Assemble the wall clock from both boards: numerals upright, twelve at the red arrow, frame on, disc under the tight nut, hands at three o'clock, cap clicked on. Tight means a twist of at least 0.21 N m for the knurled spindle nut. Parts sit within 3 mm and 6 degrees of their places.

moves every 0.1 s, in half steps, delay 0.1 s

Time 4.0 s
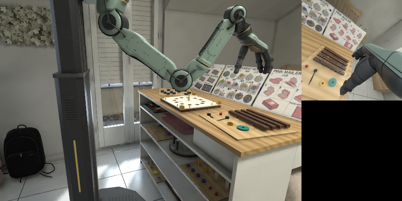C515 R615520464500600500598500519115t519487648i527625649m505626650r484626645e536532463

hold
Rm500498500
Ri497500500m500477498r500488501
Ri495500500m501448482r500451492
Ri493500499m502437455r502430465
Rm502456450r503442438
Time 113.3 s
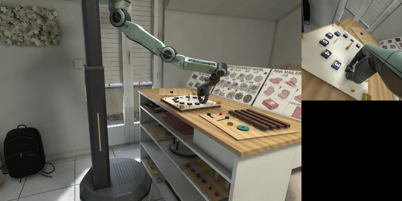C515 R591583562499600502461498592020t519529648i520582650m508554578r487550569e529504558

R500498500t500499500m500499509r500499507
R500486500501500496500m500498505r500500505
R500474500499500492500t500501500m500500504r500500503
R497466503499504490500t500502500r500500502
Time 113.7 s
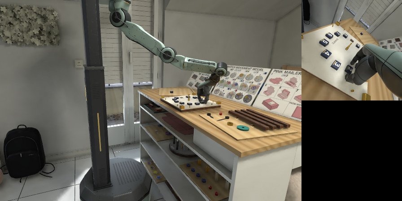C515 R591581562501600502461499592023t519526648i520585650m508551587r487549578e526509558

R494464513501512491500t500502500
R490466520503522495500m500501501
R488466523503526497500m500500501
R487464525503526497500m500500501
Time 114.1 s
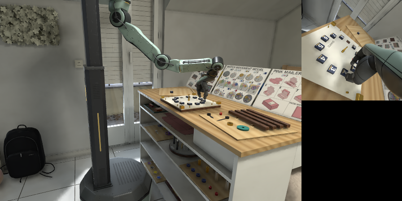C515 R590573565507600502472500596022t520528648i520585650m508552589r487548579e516520560

R479470553503528501500
R467478586502530506500
R458488606506516506500
R454494611511496503500
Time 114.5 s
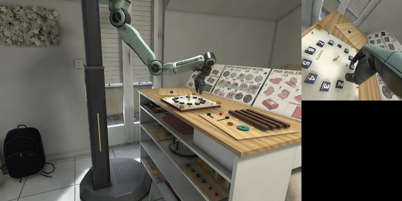C515 R584567578506600501492499600021t520528648i520585650m508552589r487548579e506530568

R454502611511486501500
R454506611507482502500
R454506613501482504500
R455508615497484503500
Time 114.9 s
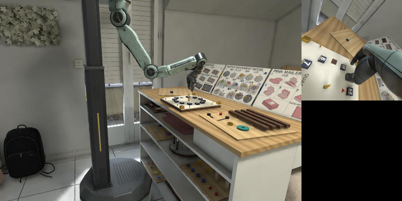C515 R574568603504600507482494598021t520528648i520585650m508552589r487548579e499535578

R455512615495492504500
R454512613495502504500
R454510611497508503500
R454510611499508503500
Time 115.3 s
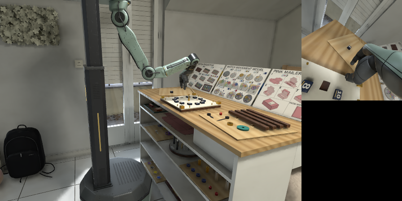C515 R564570628502600502479499598021t520528648i520585650m508552589r487548579e492538588

R454510611499508503500
R454512613499510503500
R455516609500510500500
R457518602502508499500
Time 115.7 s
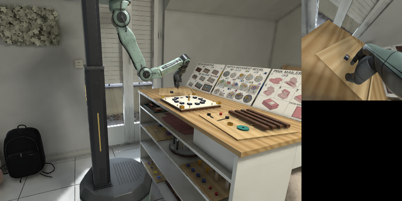C515 R554573652500600499485501599021t520528648i520585650m508552589r487548579e485541596

R467524575502506499500
R483528545502504499500
R494522521
R500514506
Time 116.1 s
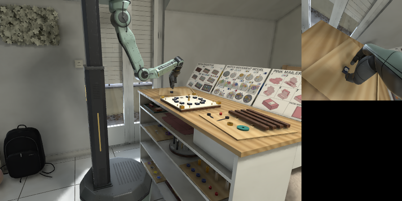C515 R547578666500600499489501599021t520528648i520585650m508552589r487549579e482541599

R500506500
R500504500
R500502500
hold
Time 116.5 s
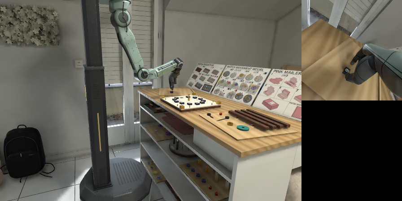C515 R547580667500600500489500599021t520528648i520585650m508552589r487549579e482541598

hold
R502516499500504500500
R502530499500506500500t500501500i500497500
R500530500t500504500i501494500
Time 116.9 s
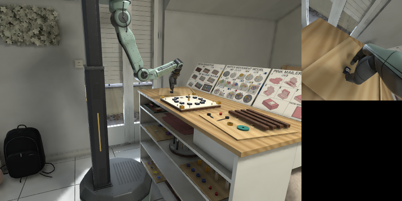C515 R548583667500600500491500600021t520528648i520584650m508552589r487549579e481542598

R500522500t500508500
R500514500t500510500i501494500
R500506500t500503500i500494500
Ri500498500
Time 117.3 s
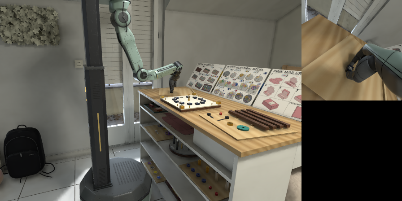C515 R548586667500600500492500600010t520535649i521578651m508552589r487549579e480542598

Rt500503499i500495498m500500499
Rt501509498i501492497m500500496r500500497
Rt501513497i501488497r500500496
R500496500i502490497m500500496
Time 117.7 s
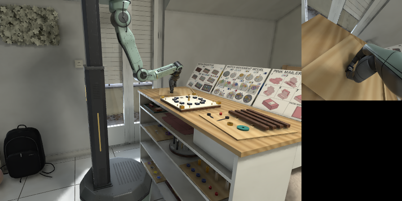C515 R548586667500600500492500600009t520535648i521576650m508552586r487549577e480542598

R500478500t501513497i502489497m500500496r500500497
R501460496500506500500i502488497m500500496r500500497
R504454480500526500500m500500496r500500497
R507458462501548502500m500500496r500501497
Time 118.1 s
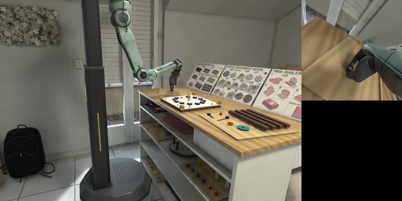C515 R548579665500600500500500600009t520536649i521576650m508553581r487549573e479543597

R510464446501568502500
R513472435500582500500m500500497r500501497
R512482431499588498500
R512492433497586499500m500501498r500501497
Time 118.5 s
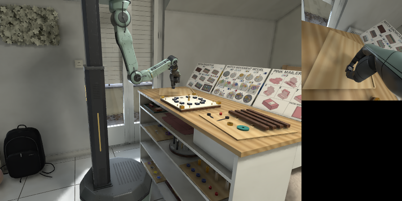C515 R551573651500600501556500583009t520536649i521576650m508553578r487550570e466547589

R512498438498582501500
R512500438498582501500
R514500437497582499500
R512500438497580499500
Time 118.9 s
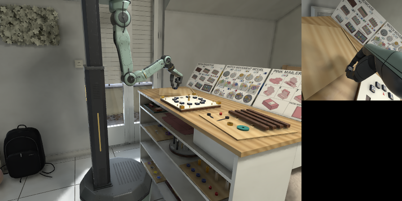C515 R553572637499600501594501534009t519536649i521576650m508554577r487551568e457548586

R512500439497580499500
R514502437497582499500
R515502434498586501500
R514504431496590501500
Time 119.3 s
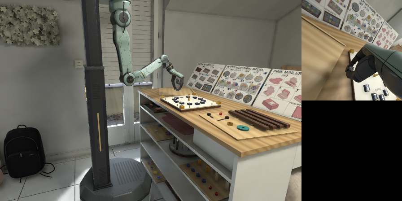C515 R556572623500600502596501473009t519536649i521576650m508554577r487551568e457548586

R515506428496594501500
R513510429496594501500
R514512431496590501500
R512516444496572501500
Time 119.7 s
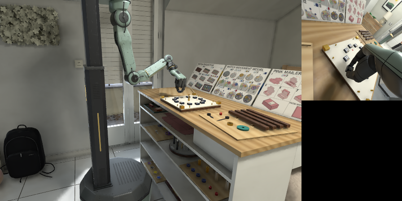C515 R559574608501600501556501417009t519536649i521576650m508554576r487551568e467546591

R507520464496548501500
R503520482499526503500
R500514494
R500508500498500501500
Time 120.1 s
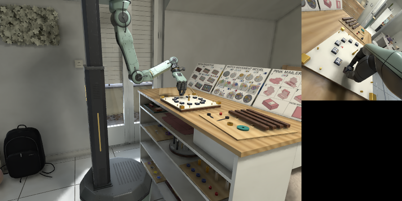C515 R560578602500600501535501406009t519536649i521576650m508554576r487551568e472545593

hold
R500502500
hold
hold
R500502500499500498500
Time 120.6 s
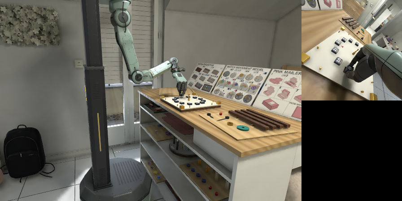C515 R560579602500600500535500406009t519536649i521576650m508554576r487551568e471545593

R501510502492504488500
R499518504484508482500
R497516505488506487500
R499510503
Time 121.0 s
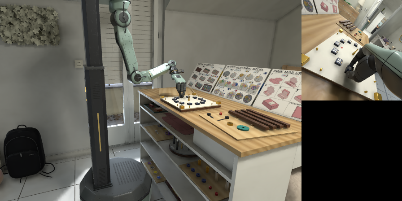C515 R560581603509599492531490406009t519536649i521576650m508554576r487551568e469546593

R500506500503500501500
R497504499504500507500t502509498i501491498m500500499r500501500
R502504499506500513500t500503499i500497499m500500499
R506506498507500515500t500499500i500500499m500500501r500499500
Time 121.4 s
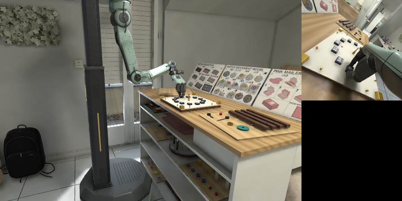C515 R560583603504600495532494405010t520536649i521577650m508554576r487551568e470546593

R504504499506500511500i500501500m500500501r500499500
R502504499t500499500
R501504497501500502500
R499504498501500502500t501496500i500502500
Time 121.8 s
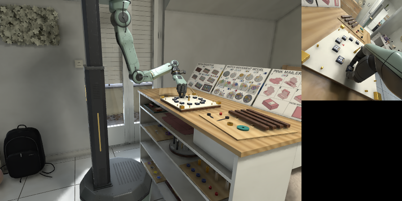C515 R561583603499600497532498405012t519535648i521578651m508554577r487550568e473545594

Rt500492500i499506499m500500502r500499503
Rt500491500i499507499r500499506
R500502500t500491501m500498509r500498507
R498494501t500493501i499501500m500498509r500499507
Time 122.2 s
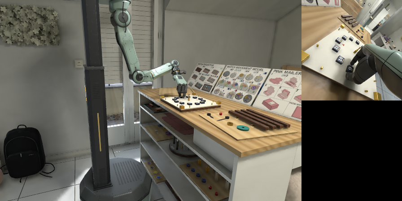C515 R561583603499600498532498405021t519528648i520585650m508553581r487549573e473545594

R498476501502500499500m500500508r500500506
R499460498504494499500t500501500m500500503r500500504
R499450492503484497500t500503500i500499500m500501502
R498452486502466499500t500505500i500498500m499501502
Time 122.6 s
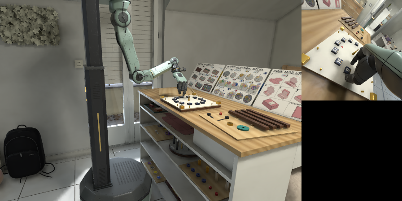C515 R561576602500600500537500407023t519526649i520585650m508552588r487548579e472545593

R498460480500442500500t500502500i500499500
R496470474500430500500t501506499i501495499m500500499r500500499
R493476473502426499500t500503500i500498500m500500501r500500501
R494482475501428497500t500502500m500500501r500500501
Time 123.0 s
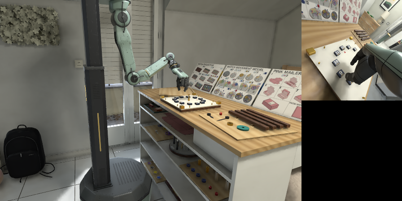C515 R560568597499600500577501436017t520531648i520582649m508552589r487548579e461548586

R497488476499432498500t500505499i500496499m500500499r500500499
R497492476499434498500t499500500i500499500m500500501r500501500
R495496478502436499500t500503500i500498500m500501500r500500499
R495498478502438499500t500498501i500501501m500500501r500500501
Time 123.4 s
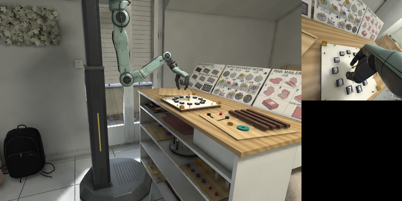C515 R559566592499600500598501482015t519533648i520581650m508552589r487549579e453549582

R497498478500440500500t500498500
R498500480499448498500
R498500486502460499500
R498500492500478500500
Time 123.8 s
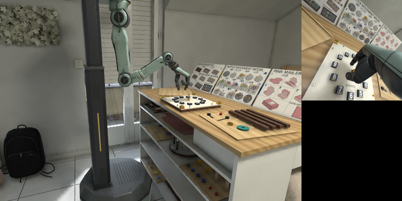C515 R558566588500600500598500521017t519531648i520581650m508552589r487548580e454549581

R501500497500492500500
hold
R500500500
hold
B497500497
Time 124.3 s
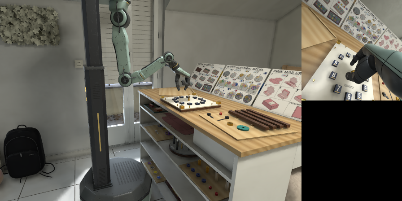C515 R558566587500600500597500525017t519531648i520581650m508552589r487548580e454549580

B492500490
B484500481
B477501473
R495498497 B470501466
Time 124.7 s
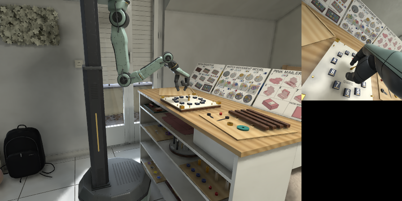C515 R555566581500600500598500521017t519531648i520581650m508552589r487548580e449549577

R497498497 B464501460
B459502454
B455502447
B450503443
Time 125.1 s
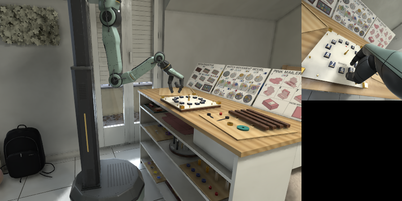C515 R538566559500600500600500508017t519531648i520581650m508552589r487548580e432549569

B447503439
R497498499 B445503437
B443503435
B442504434
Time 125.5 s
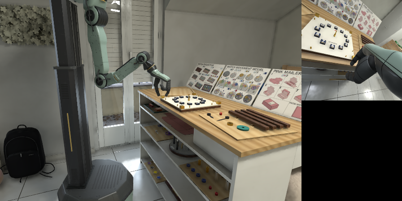C515 R511566532500600500599500489017t519531648i520581650m508552589r487548580e408549562

B443504435
B445503438
B447503440
B450503442
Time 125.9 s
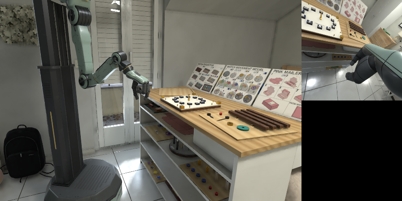C515 R477566510500600501595500469017t519531648i520581650m508552589r487548580e383549559

R501500502 B454503448
B459502454
B465502461
B471501467
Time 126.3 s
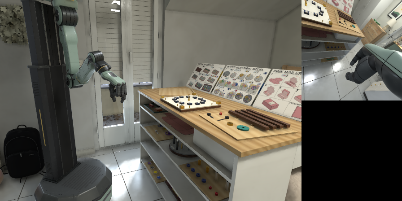C515 R447566497501600500589500455017t519531648i520581650m508552589r487548580e363549561

R504502501 B477501475
B484501482
B491501489
R504502501 B499501495
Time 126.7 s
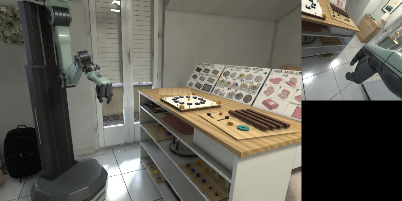C515 R433566494501600500586500449017t519531648i520581650m508552589r487548580e355549563

R504502501 B506501494
B513501487
B519500479
B526500472
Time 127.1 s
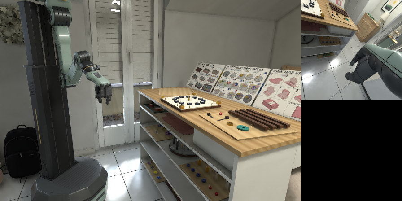C515 R436566491500600500585500447017t519531648i520581650m508552589r487548580e360549560

B532500467
R501500497 B537499462
B543498456
B548498453
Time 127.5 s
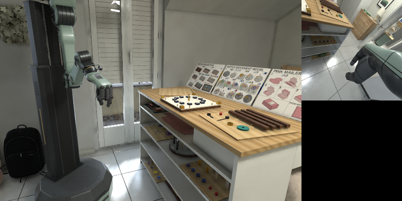C515 R440566475500600500579500439017t519531648i520581650m508552589r487548580e372549550

B552497450
R499502498 B556497446
B559497445
B561496444
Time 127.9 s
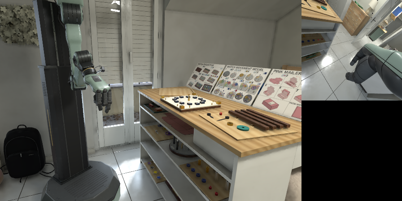C515 R445566449500600500570500428017t519531648i520581650m508552589r487548580e389549533

B563496441
R499500498 B564496443
B564496443
B563496444
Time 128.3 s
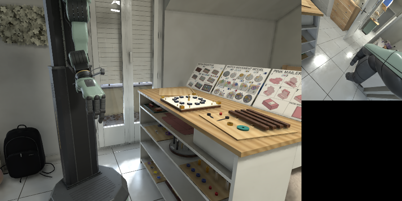C515 R445566418500600500556500417017t519531648i520581650m508552589r487548580e405549511

B562496445
B560496448
B558496451
B554497455
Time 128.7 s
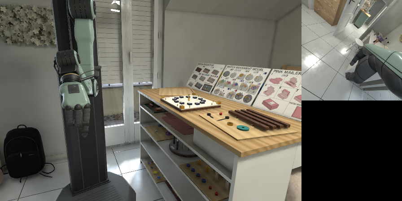C515 R440566388500600500541500409017t519531648i520581650m508552589r487548580e417549487

B549497459
B545498462
B540498467
R501500502 B534498471
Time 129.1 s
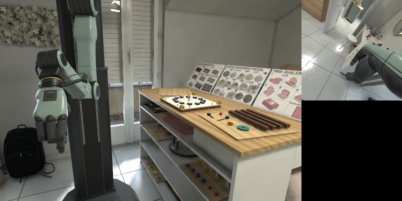C515 R434566366500600500529500404017t519531648i520581650m508552589r487548580e423549467

B528498476
B521499483
R501498504 B515499489
B508499493
